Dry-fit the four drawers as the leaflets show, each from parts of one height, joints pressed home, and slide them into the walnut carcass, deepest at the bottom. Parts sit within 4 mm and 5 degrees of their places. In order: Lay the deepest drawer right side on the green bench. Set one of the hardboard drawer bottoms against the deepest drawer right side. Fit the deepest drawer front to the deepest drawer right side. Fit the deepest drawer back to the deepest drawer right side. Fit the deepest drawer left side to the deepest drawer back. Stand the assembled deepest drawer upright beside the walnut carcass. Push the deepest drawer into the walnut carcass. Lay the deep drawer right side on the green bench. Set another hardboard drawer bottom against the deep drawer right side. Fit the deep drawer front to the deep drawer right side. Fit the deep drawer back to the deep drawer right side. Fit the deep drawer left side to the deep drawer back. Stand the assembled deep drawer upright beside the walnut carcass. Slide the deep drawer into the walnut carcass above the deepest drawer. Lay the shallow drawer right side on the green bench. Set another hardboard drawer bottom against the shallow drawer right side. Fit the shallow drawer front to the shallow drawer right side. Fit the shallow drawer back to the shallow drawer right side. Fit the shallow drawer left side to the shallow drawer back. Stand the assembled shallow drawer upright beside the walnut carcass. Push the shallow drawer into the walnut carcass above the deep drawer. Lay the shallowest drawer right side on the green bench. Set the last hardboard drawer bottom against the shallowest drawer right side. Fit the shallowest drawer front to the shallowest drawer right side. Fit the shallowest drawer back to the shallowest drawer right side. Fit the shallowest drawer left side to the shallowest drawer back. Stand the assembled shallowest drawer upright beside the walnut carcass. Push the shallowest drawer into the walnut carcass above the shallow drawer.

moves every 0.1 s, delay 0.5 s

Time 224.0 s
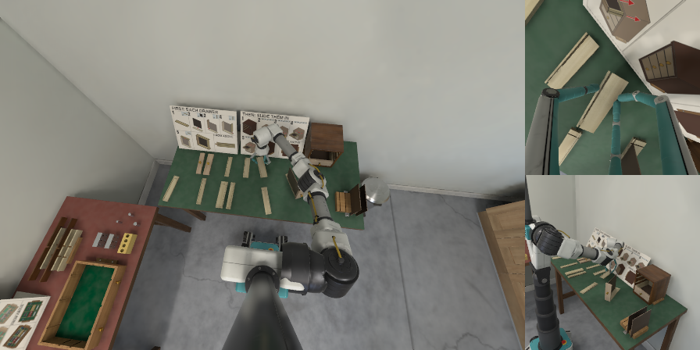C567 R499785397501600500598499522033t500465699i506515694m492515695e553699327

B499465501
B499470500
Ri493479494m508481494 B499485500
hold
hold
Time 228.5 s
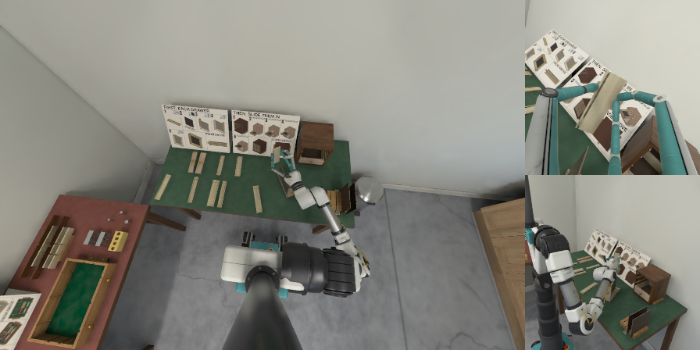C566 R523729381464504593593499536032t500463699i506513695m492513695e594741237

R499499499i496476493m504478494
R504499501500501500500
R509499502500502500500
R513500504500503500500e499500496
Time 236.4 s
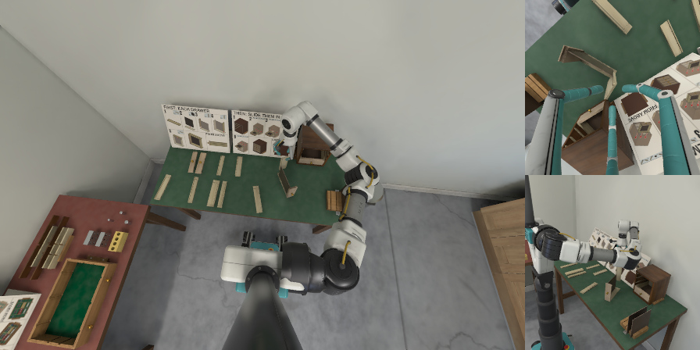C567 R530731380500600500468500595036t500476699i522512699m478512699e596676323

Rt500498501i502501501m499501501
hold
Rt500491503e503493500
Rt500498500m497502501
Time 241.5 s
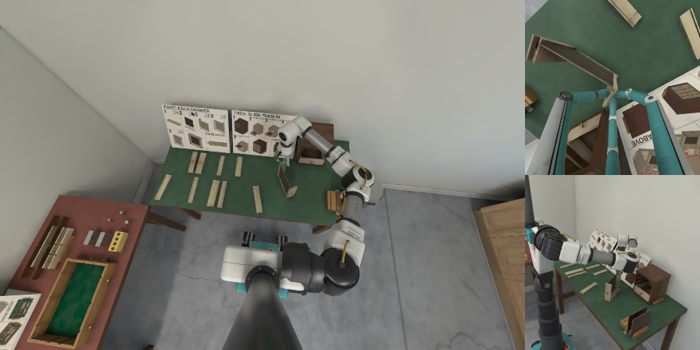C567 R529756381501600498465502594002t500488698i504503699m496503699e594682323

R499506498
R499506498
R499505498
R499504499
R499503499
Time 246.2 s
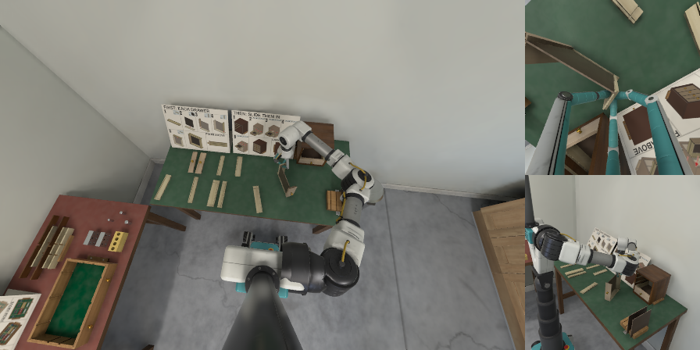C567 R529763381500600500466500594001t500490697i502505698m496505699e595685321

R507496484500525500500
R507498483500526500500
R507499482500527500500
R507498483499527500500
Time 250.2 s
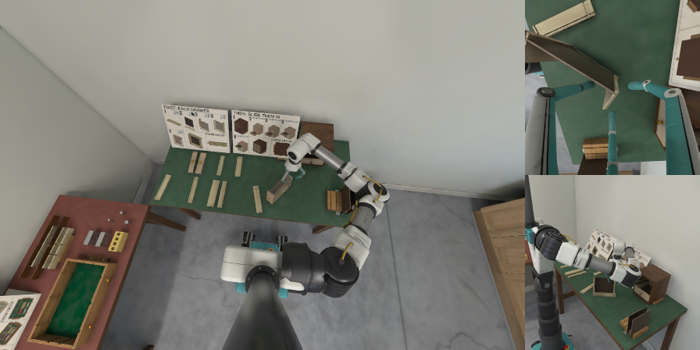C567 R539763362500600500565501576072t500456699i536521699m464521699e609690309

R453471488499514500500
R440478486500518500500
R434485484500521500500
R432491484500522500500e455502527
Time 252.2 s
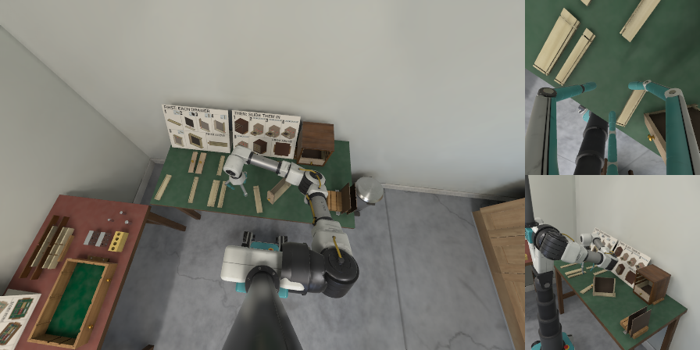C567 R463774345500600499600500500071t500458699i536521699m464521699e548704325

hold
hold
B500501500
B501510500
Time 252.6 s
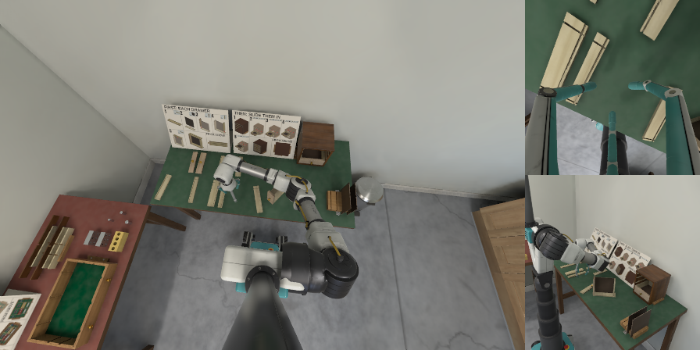C567 R453786342501600500599499488071t500458699i536521699m464521699e538709321

B501525499
B502540499
B502549499
B502550499
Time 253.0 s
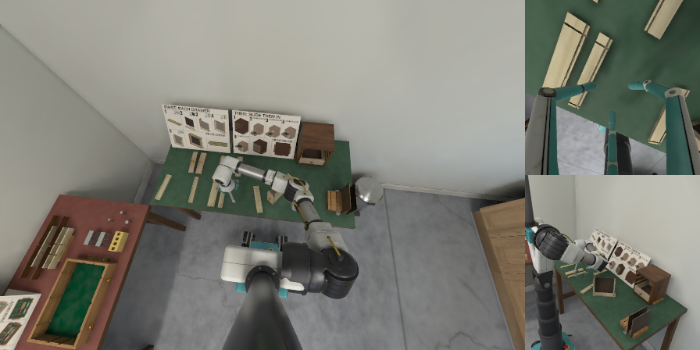C567 R452787342500600500599500487071t500458699i536521699m464521699e538709321

B502542499
B501526500
hold
hold
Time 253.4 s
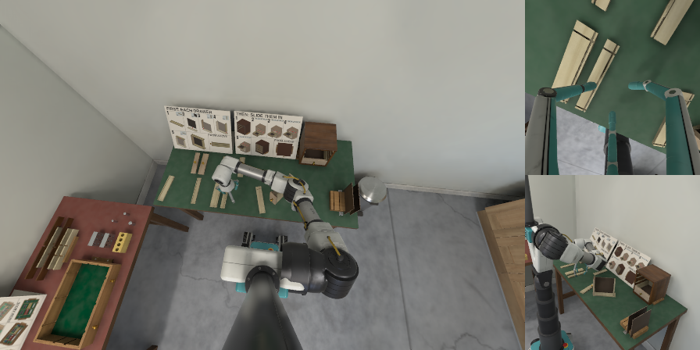C566 R447786343499600500599501487071t500458699i536521699m464521699e527709322

hold
hold
hold
hold
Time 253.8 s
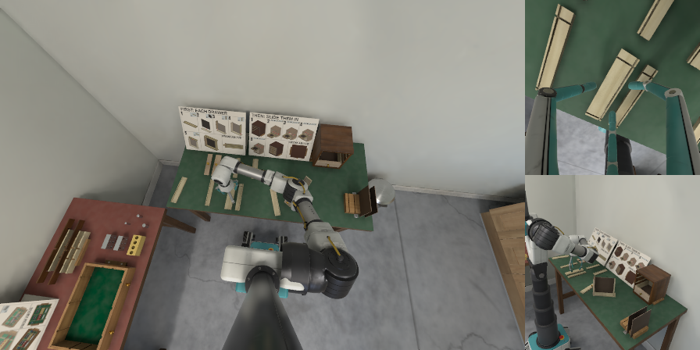C567 R455788342502600500599498487071t500458699i536521699m464521699e545709320

R492509500 B500500500
R492518500
R493522499
R496520499
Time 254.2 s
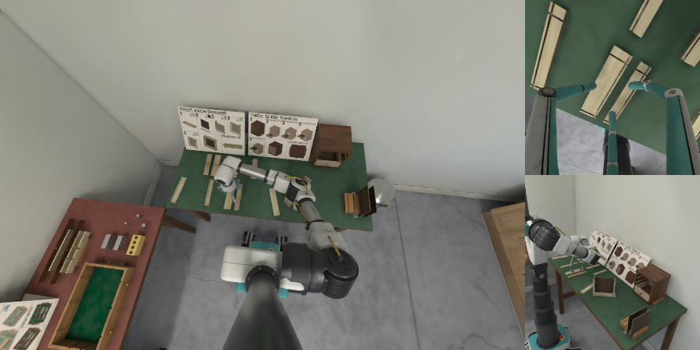C567 R452787342500600500599500487071t500458699i536521699m464521699e538709321

R497513499
hold
hold
R500500499
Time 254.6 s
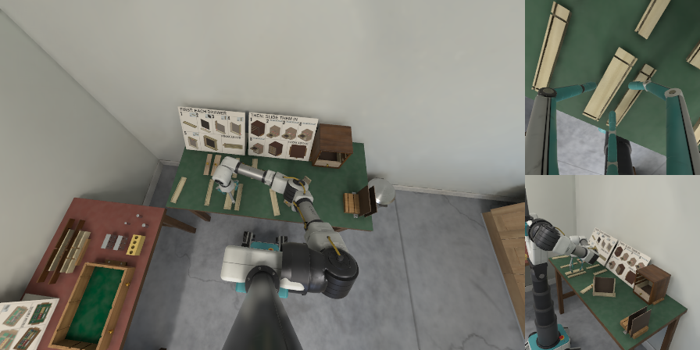C567 R451790342500600500599500487071t500458699i536521699m464521699e537710319

hold
hold
Rt500505500i496498500m504498500
hold
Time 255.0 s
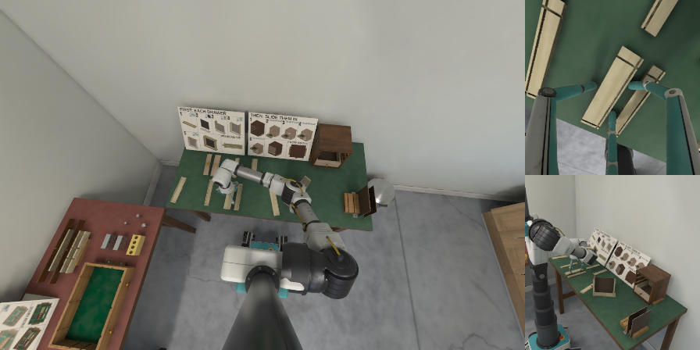C567 R450795342500600500599500487071t500458699i536521699m464521699e535711319

Rt500505500i496498500m504498500
Rt500505500i496498500m504498500
Rt500505500i496498500m504498500
Rt500499500i496497500m500500501
Ri496497500m499500500
Rt500501500i500499500m500499500
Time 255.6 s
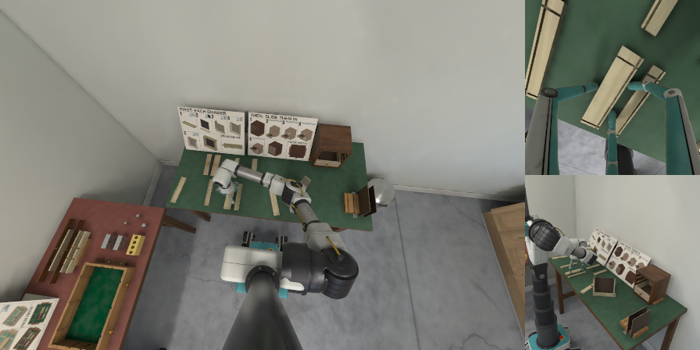C567 R450795342500600500599500487064t500462699i534520699m466519699e535711319

Rt500510498i494496498m509494498
Rt500518496i485490496m519489495
Rt500522494i477486493m524485493
Rt500522495i483485495m515485496
R499494499t500523495i491483496m506484497
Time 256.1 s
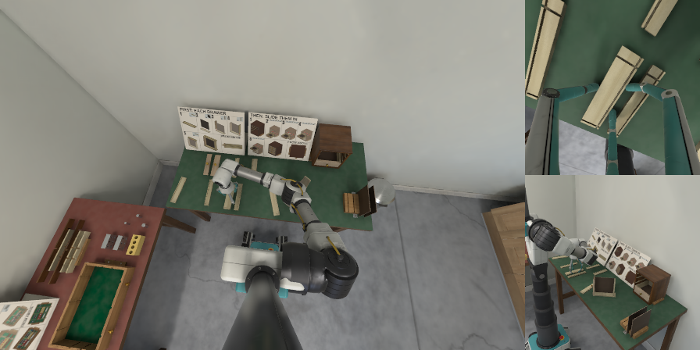C567 R450795342500600500599500487060t500463699i530518699m468519699e535711319

R499486499t500522495i492486496m509486496
R499477500
R499471500
R500474499i491486496m510486496
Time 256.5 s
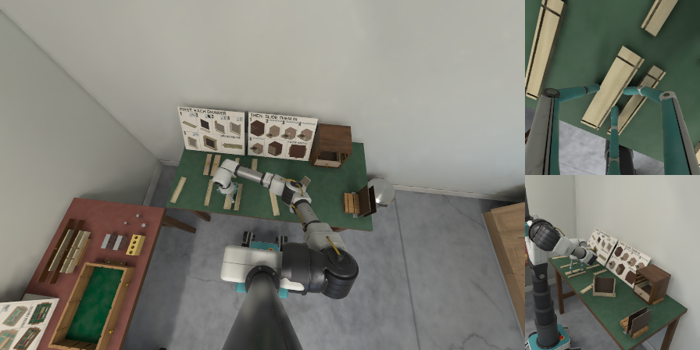C567 R450795342500600500599500487041t500466699i516517696m484517696e535711318

R499483499
hold
R499497499500500499500
hold
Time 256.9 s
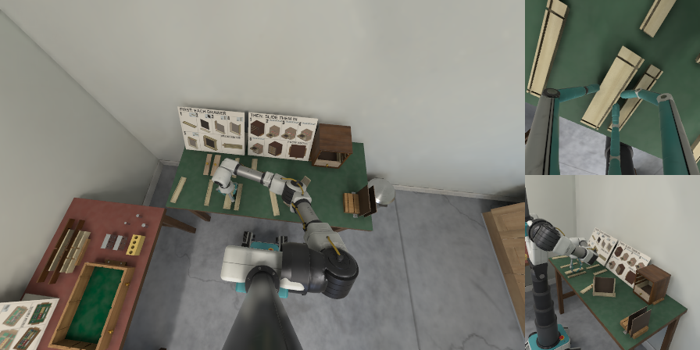C567 R450790342500600500599500487039t500466699i514517696m485517696e536709320

hold
B500499500
B500491500
B500478500
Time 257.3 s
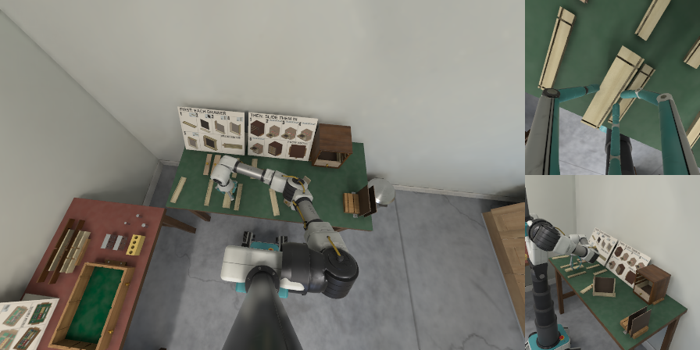C567 R450785342500600500599500487039t500466699i514517696m486517696e536708321

B499463500
B499451500
B499443500
B500442500
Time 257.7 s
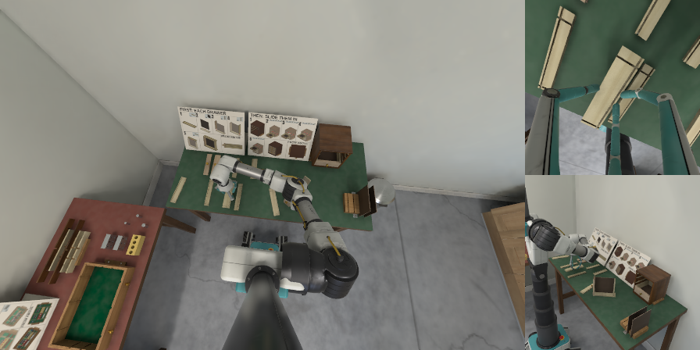C567 R450785342501600500599499487039t500466699i514517696m486517696e538707321

Rm508486496 B500447500
B499457500
B499469500
B500484500
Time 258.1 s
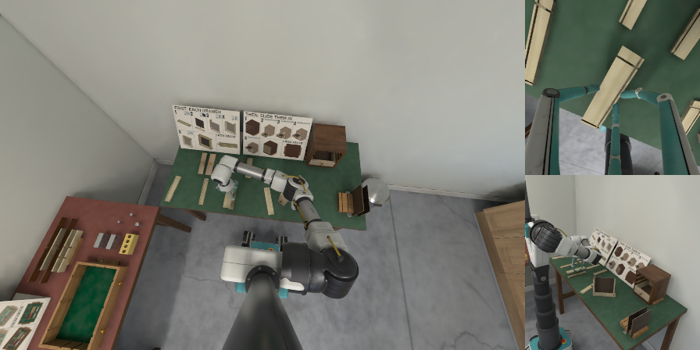C567 R454785342501600500599499487039t500466699i513517696m486517696e547708321

hold
hold
hold
hold
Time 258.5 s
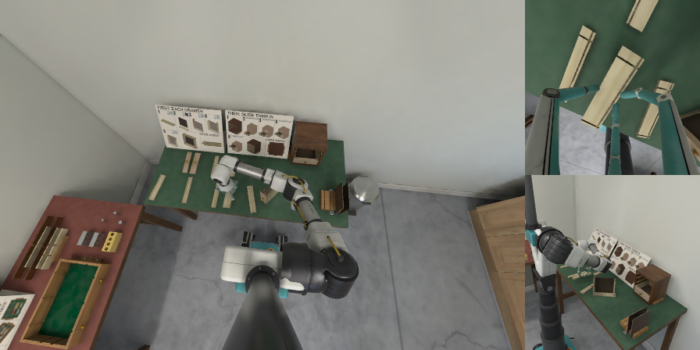C567 R447785342500600500599500487039t500466699i513517696m486517696e533707321

hold
hold
hold
hold
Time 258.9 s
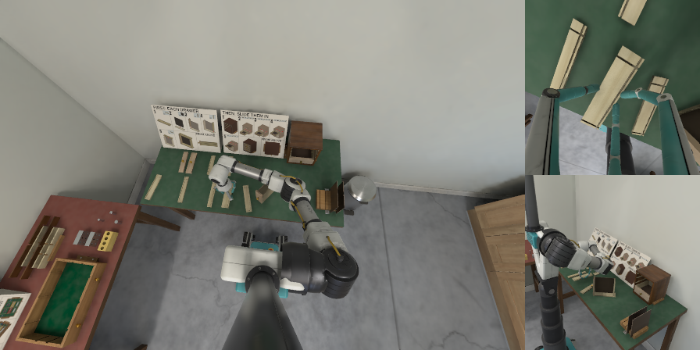C567 R447785342501600500599499487039t500466699i513517696m486517696e532707321

hold
R500497499500499500500 B500500500
R506486500500492500500
R514472501500483500500i492485496m508485496
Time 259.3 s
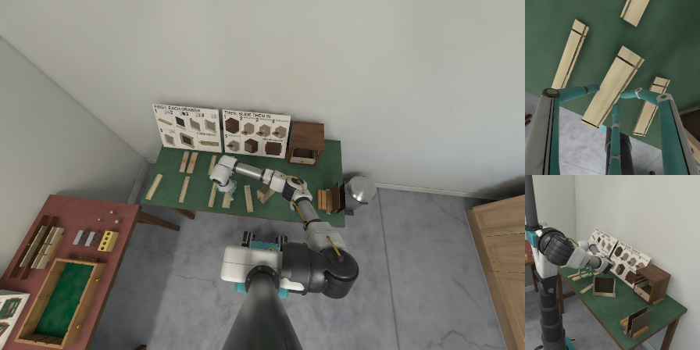C567 R450785342501600500599499487039t500466699i513517696m486517696e536708321

R523457503499474500500
R529447503499467500500
R532442503499462500500
R534441503499459500500i491486496m509486496e534468517
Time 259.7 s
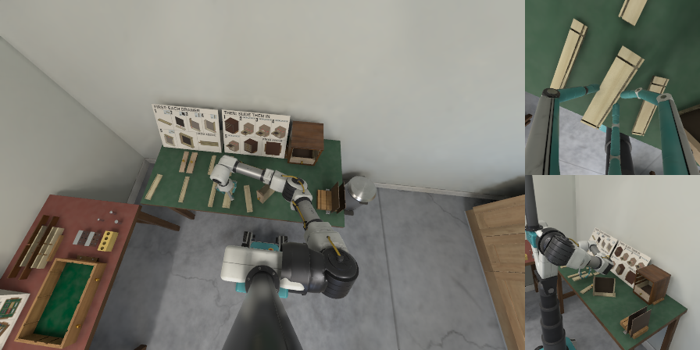C567 R450785342501600500599499487039t500466699i513517696m486517696e537707322

R537442504499457499500e534466515
R539444504498454499500e536467512
R543449505498450499500
R545457505498446500500
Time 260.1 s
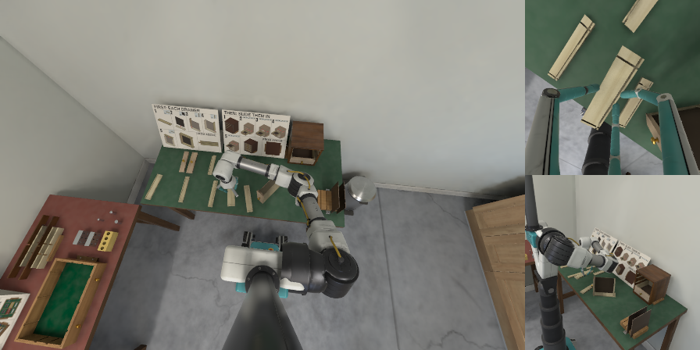C567 R458771343500600500598500518039t500465699i514516696m486517696e547698328

R547468506498444500500
R547479506498444500500
R547492505498444500500
R547504505498444501500
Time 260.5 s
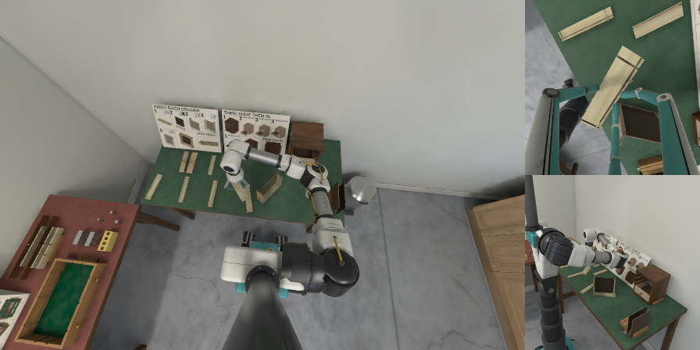C567 R470751345500600500577500564039t500466699i513517696m486517696e559687332

R547514505498443501500
R545521505498445501500e542504483
R539523504499452501500
R531521503499463500500
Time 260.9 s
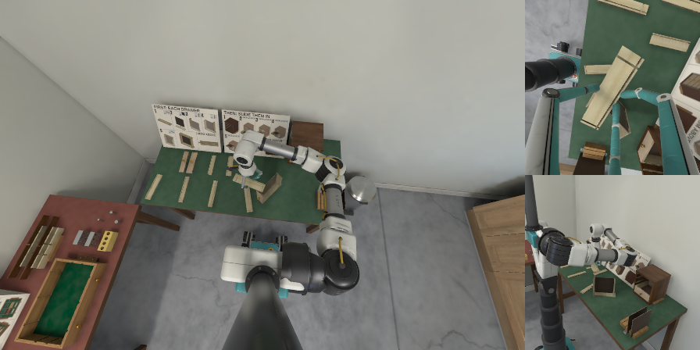C567 R486741347500600499522501597039t500466699i513517696m486517696e575679332

R518512502499477500500
R508506501
R501501500500496500500
hold
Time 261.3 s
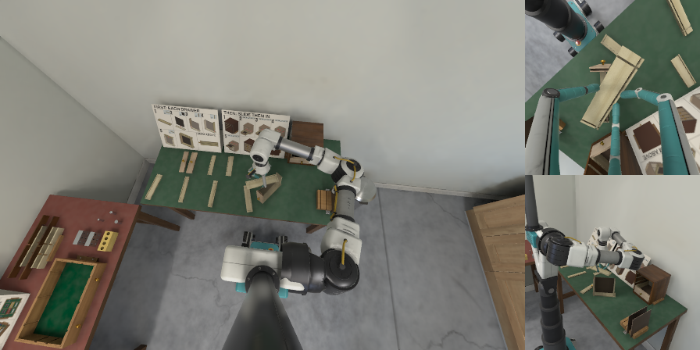C567 R502746349500600497459503591039t500466699i513517696m486517696e588679327

hold
hold
R497505498
R496511497
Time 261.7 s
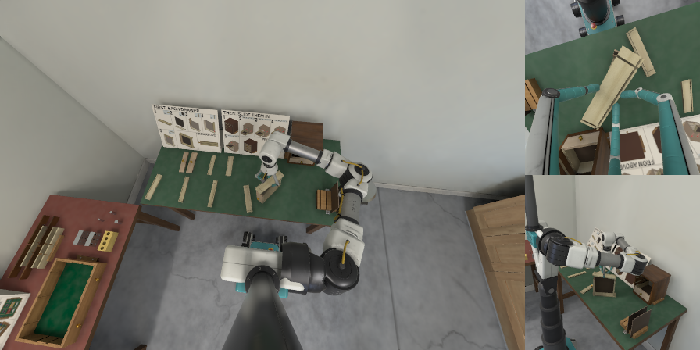C567 R508751350501600496436503577039t500466699i513517696m486517696e592680325

R496515497500499500500
R497514498
hold
hold
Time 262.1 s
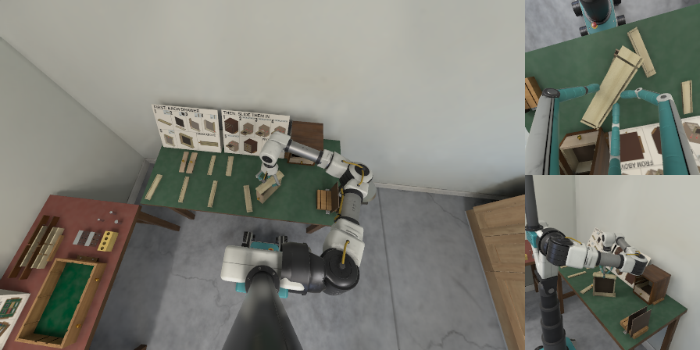C567 R508751350501600496436503577039t500466699i513517696m486517696e592680325

R499500499
hold
hold
Rt500511498i495493498m504493498
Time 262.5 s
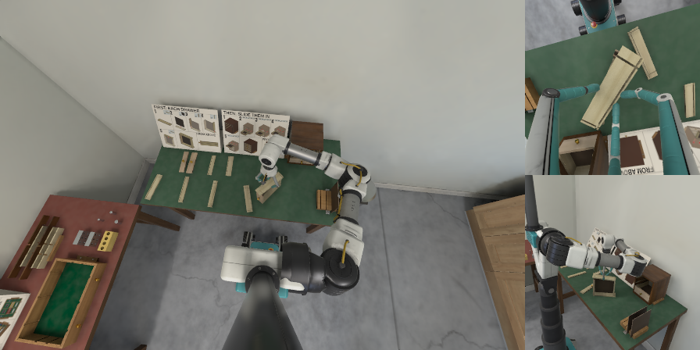C567 R507756349501600496435503576039t500466699i513517696m486517696e591682324

Rt500499500i500500501m500500501
Ri501500500m499500500
Rt500499500i502500500m498500500
Rt500499500i502500500m498500500
Rt500498500i503501500m497501500
Rt500494500i514504501m486504501
Ri515502502m485502502
Rt500498500i512501502
Rt500502500i506499501m495499501
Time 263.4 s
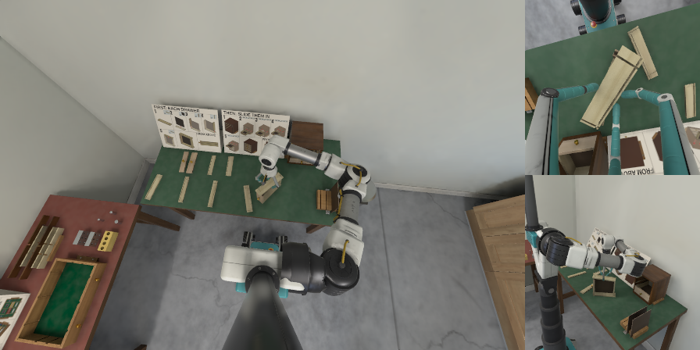C567 R508756350501600496435503576044t500463699i515518696m484518697e591682324

Rt500504501i503499501
Rm498499501
R499495499
R499486499
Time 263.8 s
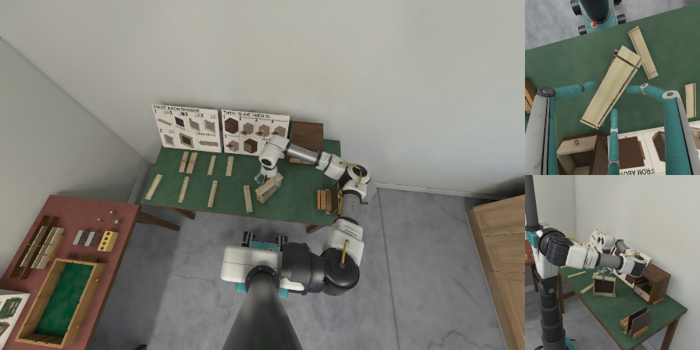C567 R508756349501600496435503576064t500457699i530520698m470520699e591682324

R499477499
R499471499
R499474499
hold
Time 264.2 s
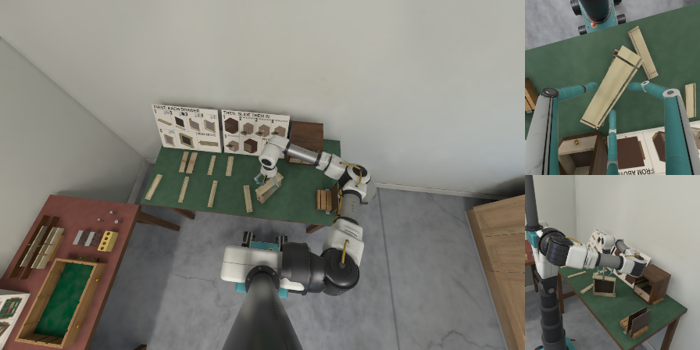C567 R508756349501600496435503576064t500461700i533519699m467519700e591682324

hold
hold
hold
R498498499
